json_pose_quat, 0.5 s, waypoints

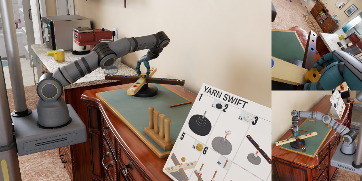R 547 119 113, -1 0 -100, -38 92 0, 41, tips 13 12 105, 18 66 106, 4 66 106. Base. Camera -118 -1275 565, 38 86 -33, 91 -41 -2
{"arm": {"position": [0.547, 0.119, 0.113], "rotation": [0.003, 0.196, -0.981, -0.001], "gripper": 0.041, "thumb": [0.013, 0.012, 0.105], "index": [0.018, 0.066, 0.106], "middle": [0.004, 0.066, 0.106]}, "base": [0.000, 0.000, 0.000]}

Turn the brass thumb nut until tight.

{"arm": {"position": [0.546, 0.119, 0.112], "rotation": [0.004, 0.197, -0.980, -0.001], "gripper": 0.029, "thumb": [0.013, 0.019, 0.105], "index": [0.018, 0.060, 0.106], "middle": [0.004, 0.060, 0.106]}}
